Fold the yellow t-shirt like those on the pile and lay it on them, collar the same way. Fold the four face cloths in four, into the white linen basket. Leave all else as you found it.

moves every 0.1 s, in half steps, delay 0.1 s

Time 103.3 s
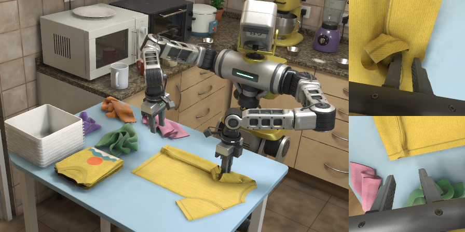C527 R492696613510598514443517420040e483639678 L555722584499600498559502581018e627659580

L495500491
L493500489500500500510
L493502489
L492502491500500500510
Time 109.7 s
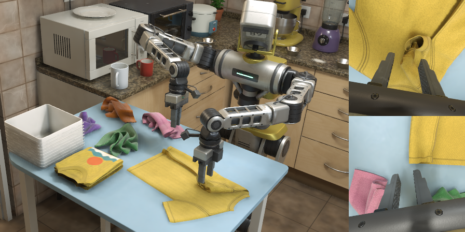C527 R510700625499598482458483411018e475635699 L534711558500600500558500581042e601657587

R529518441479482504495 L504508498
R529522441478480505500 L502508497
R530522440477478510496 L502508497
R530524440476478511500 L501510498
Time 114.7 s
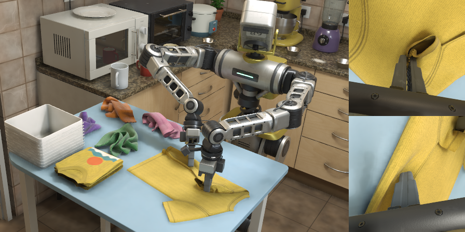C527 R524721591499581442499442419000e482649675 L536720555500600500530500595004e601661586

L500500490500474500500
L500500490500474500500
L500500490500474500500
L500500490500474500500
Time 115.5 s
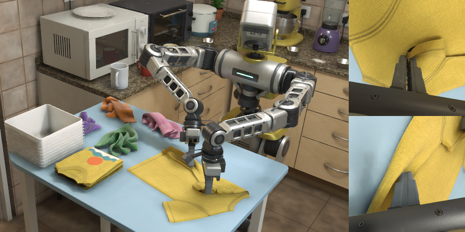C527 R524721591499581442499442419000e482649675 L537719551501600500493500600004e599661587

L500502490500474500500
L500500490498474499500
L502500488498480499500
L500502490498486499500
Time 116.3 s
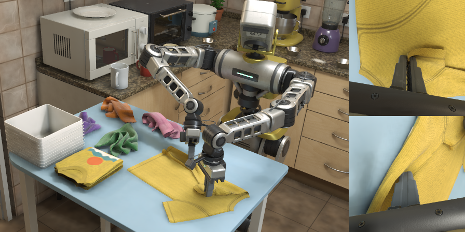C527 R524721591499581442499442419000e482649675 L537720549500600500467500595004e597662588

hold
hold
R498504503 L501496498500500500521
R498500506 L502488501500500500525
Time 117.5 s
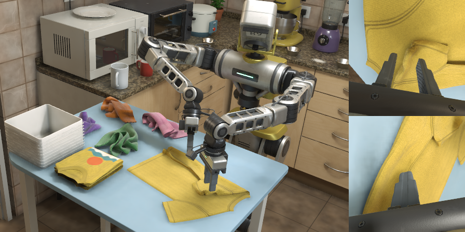C527 R522712597498584446495446416007e480642680 L537711549500600500471500596034e598657588

R486482524515512494500 L499484502500514500500
R484482526514514496506e500480513 L500484500500514500500
R483484527514514496500e499480514 L502484501500514500500
R483484527515514494503 L500486503500514500500
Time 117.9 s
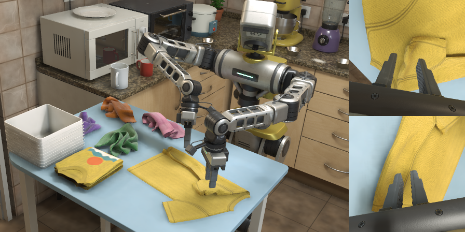C527 R519708603497589455485455412014e480639683 L537708549500600500481500598034e598656588

R480484528515514494500 L500488503500514500500
R478486531515514494504 L500490503500514500500
R477488532514512496500 L502488501500514500500
R475490534514512496504 L500490503500514500500
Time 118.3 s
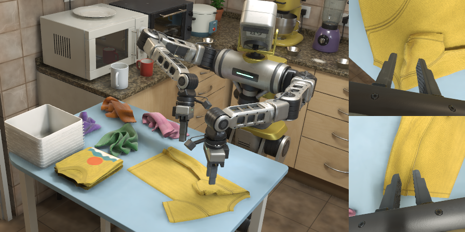C527 R515704609497594465474465410021e479636687 L538705550500600500491500600034e599654588

R474490536515514494500 L500492503500514500500
R471492536515514494500 L500492503500514500500
R471494536515512494500 L500494503500514500500
R470496537514512496505 L500496503500514500506
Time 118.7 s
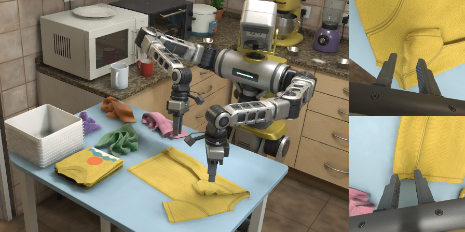C527 R510702616498597475464476410025e477636692 L538703550500600500502500600034e599653588

R475498531511510496500 L500498503500512500500
R483500522507508498500 L500498500500508500500
R491500511504504498500 L500500500
R498500503
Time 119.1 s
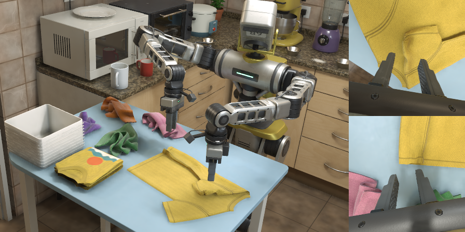C527 R505702622499598482458484411030e475636697 L538703551500600500510500600040e600653587

hold
hold
B504500499
B512500498
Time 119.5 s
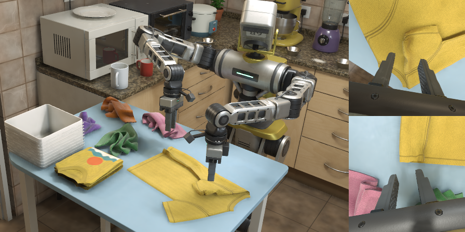C527 R504702623500599483457485411030e474637697 L538703551500600500510500599040e600653587

B520500496
B519500497
hold
hold
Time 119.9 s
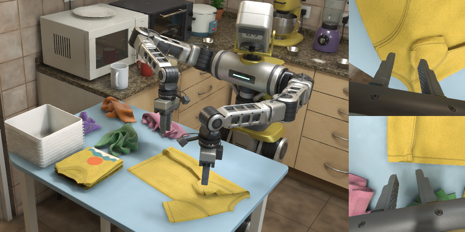C527 R499702618500599484456485412030e471636693 L532703545500600500511500599040e595653582

B500500499
B502500499
B503500499
B504500500
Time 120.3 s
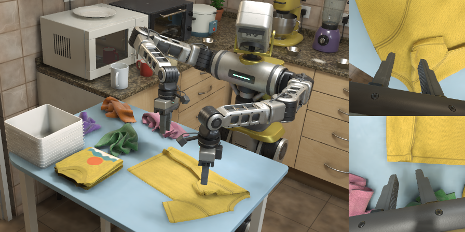C527 R499702618500599484456485412030e470636692 L532703545500600500511500599040e594653581

B505500499
B507500499
B508500499
B508500499
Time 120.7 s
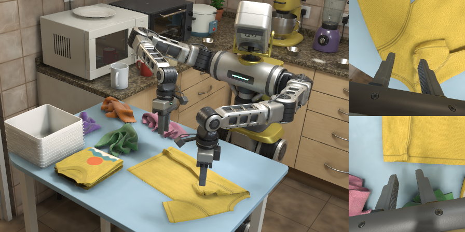C527 R498702616500599483456485412030e469636691 L530703544500600500512500599040e593653580

B508500498
B509500498
B509500498
B510500498
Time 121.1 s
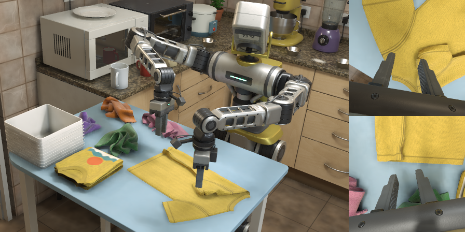C527 R495702614499599483455485412030e467636689 L527703541500600500512500599040e590653577

B510500498
B511500498
B511500498
B511500498
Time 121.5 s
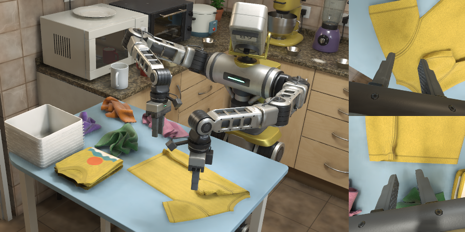C527 R492702611499599483455485412030e464636686 L524703538500600500513500599040e587653573

B511500498
B511500498
B511500498
B510500498
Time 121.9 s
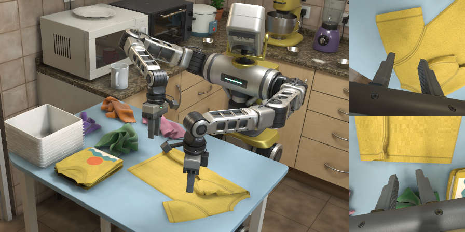C527 R489702608499599483454485412030e462636683 L520703534500600500513500599040e583653570

B510500498
B510500498
B510500499
B509500499
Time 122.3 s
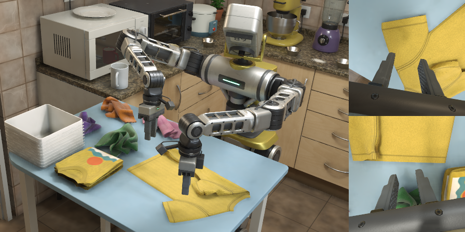C527 R486702605499599483454485413030e459636680 L517703531500600500514500599040e580653566

B508500498
B508500498
B507500499
B507500499
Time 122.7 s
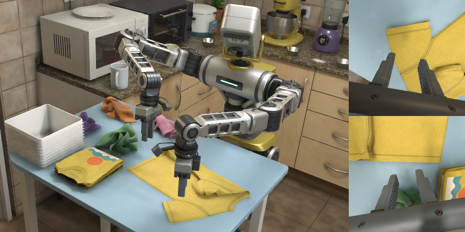C527 R483702602499599483453485413030e457636678 L514703529500600500514500599040e577653563

B506500499
B505500499
B503500499
B502500499
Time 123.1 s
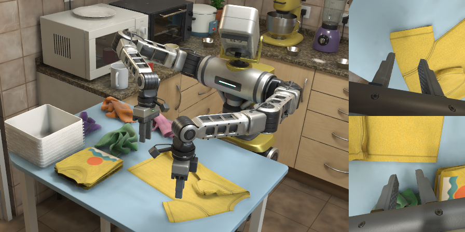C527 R482702601499599484453485413030e455636676 L512703527500600500515500599040e576653561

B502500500
hold
hold
hold
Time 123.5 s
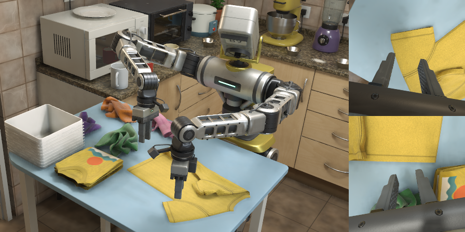C527 R481702600499599484453485413030e455636675 L511703526500600500515500599040e575653560

hold
hold
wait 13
R492502488503504500500 L495502496500492503500
R483502473506510499500 L493506492499484504495
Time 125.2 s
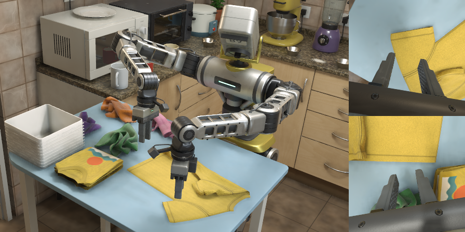C527 R481702600499599483453485413030e455636675 L512703527500600500515500599040e575653560

R474508462510514498500 L489514488501478506500
R471514456512518497500 L487518487499472507500
R471520459514520498500 L486524489498468509500
R476524466514518498500 L489528491498468509495
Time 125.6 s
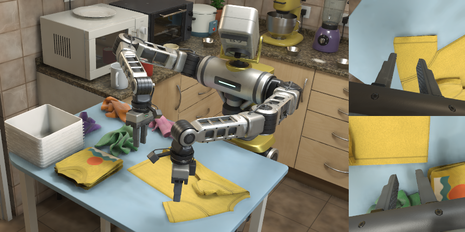C527 R476703593499600490444491417030e457638667 L509705524496600500499500600035e574655561

R482526475511518499500 L492532494499470507500
R487532482508516499500 L494534495499474507500
R490546490506512499500 L495542496499480504500
R493556492503508500497 L497546498500486503500
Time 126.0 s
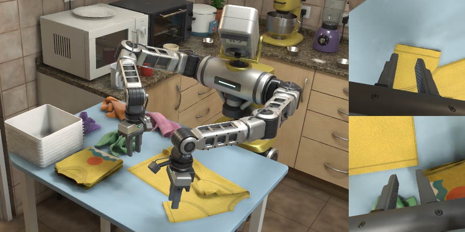C527 R472709587500600499434499425030e460642658 L507712523491600497477501597030e576658560

R495552496500506500497 L497540500500490500500
R498540499 L500530500500494500500
R500522500 L500516500
L500506500
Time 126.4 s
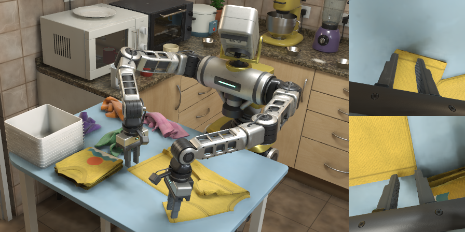C527 R471720586500600501431501428027e460647655 L507720523490599496469500595030e576662560

hold
hold
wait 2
R502502501
R504504501 L500502500
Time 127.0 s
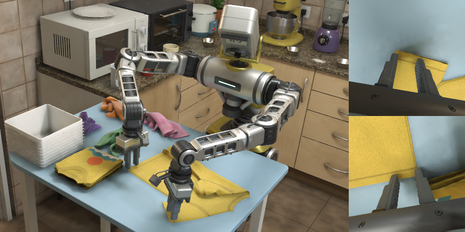C527 R471721586500600500431500428027e460648655 L507721523490599496469500595030e576663560

R506506502 L500504500
R504508501 L500504500
R502508501 L500504500
R500508500
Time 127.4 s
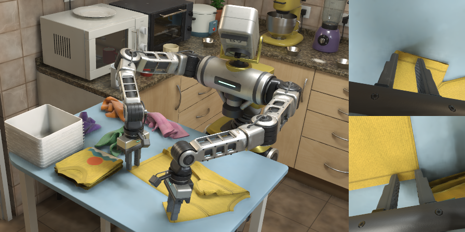C527 R472722587500600500431500428027e460648655 L507721523490599496469500595030e576663560

R500508500 L498504499
R500508500 L498506499
R500508500 L500506500
R500508500 L500506500
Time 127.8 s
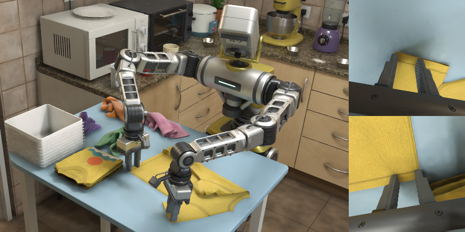C527 R472723587500600500431500428027e460649655 L507722523490599496469500595030e575663560

R500510500
L498504499
R500510500500500500496 L498504499500500500494
R502508501 L499506502
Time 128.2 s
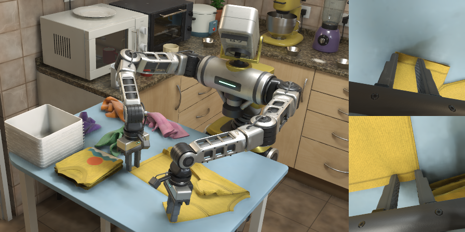C527 R472723587500600500431500428027e460649655 L507723523490599496469500595030e575664560

R502508504500500500490 L498506503501500498492
R502510504500500500497 L498506503
R502510504 L498506503500500500497
L498506506
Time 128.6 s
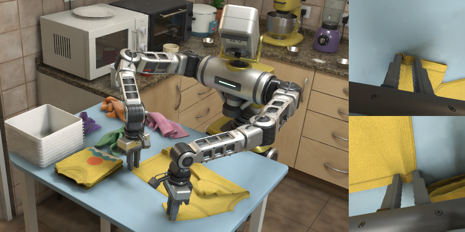C527 R473723587500600500431500428020e460649655 L506723523490599497469500595017e574664560

R503508505500500500490 L498508506500500500497
R503508505500500500490
R502510504 L499508504501500498496
R502510504 L498508506
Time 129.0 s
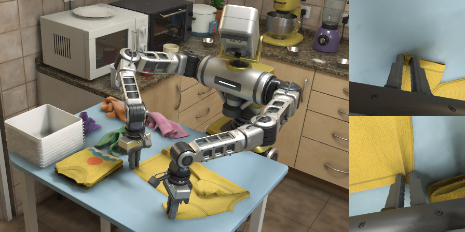C527 R473723588500600499431499428010e460648656 L506723524490599496469500595010e575664560

R503508505501502498497 L498508506500500500497
R503508505 L498508506
R500508503500500500497 L499508504
R500510503
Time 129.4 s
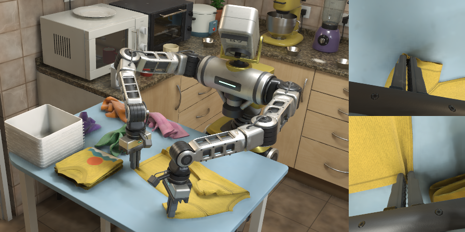C527 R474723588500600500430500428004e459648656 L506723525490599496469501595005e576664560

hold
R500508503
hold
L499508502
hold
R499510502
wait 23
L499510502
hold
L499508502
hold
hold
hold
hold
hold
hold
hold
hold
hold
hold
L499510502
hold
L499508502
hold
hold
hold
hold
hold
hold
hold
hold
hold
hold
hold
hold
hold
R500504503499500502500 L499498502500496503500
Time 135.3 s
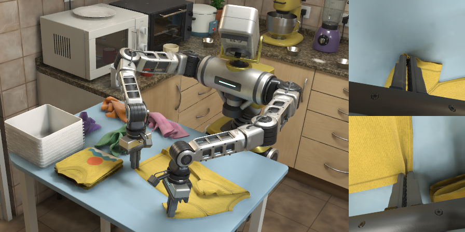C527 R474723588500600499430499428004e459648656 L506723525490599496469501595005e576664560

R500500503498500503500 L500484503499490507500
R500494503495500506500 L505468504497486510500
R503488502494500508500 L509456507496482512495
R505486504493502509500 L513454513494480513500
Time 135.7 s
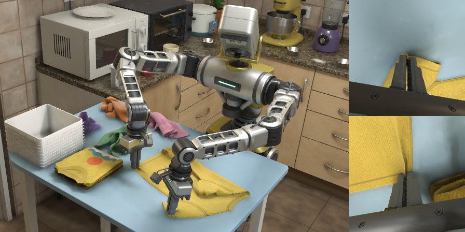C527 R474723589497600497431496428004e459647657 L506720526486599494463500593005e580662557

R505486507491500508500 L517454517494482513500
R505486507490500510500 L521458519494482513500
R505486507491500508500 L522462523494482513500
R508488506491500508500 L526468526493482512500
